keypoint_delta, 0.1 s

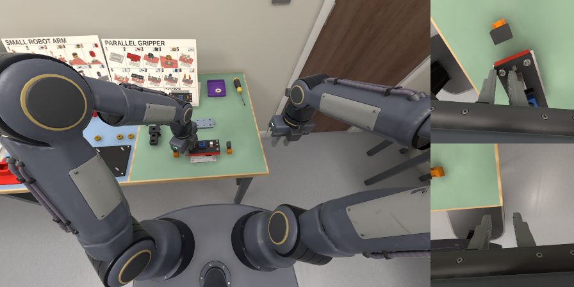R 221 498 313, 0 100 0, 100 0 7, 32. L -107 591 337, 1 100 0, 40 0 92, 16. Base. Head -4 58. Camera 670, 0 85 53, 100 0 0

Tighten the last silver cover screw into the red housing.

R500500500500500500500500500 L500500500495500490503500509
